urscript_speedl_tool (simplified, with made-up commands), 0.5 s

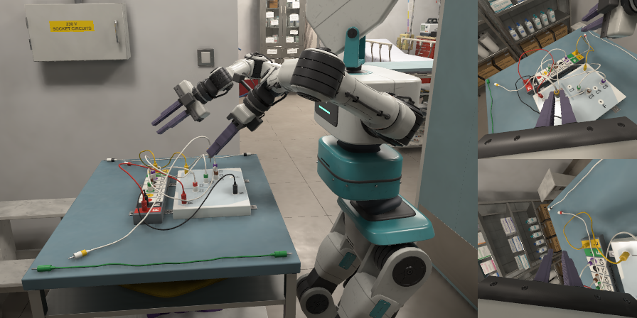R -266 344 1347, -81 59 3, 53 74 -41, 23. L -75 359 1132, -64 75 16, 33 9 94, 13. Base. Camera 523, 0 32 95, 100 2 0

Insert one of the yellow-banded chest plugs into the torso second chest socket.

right: speedl(in_tool([0.109, -0.093, 0.163, 0.24, 0.14, 1.57]), a=5)
right: rq_move(210)
left: speedl(in_tool([-0.008, 0.081, 0.188, -0.13, 0.00, -0.08]), a=5)
left: rq_move(255)
set_base([0.000, 0.000, 0.000])
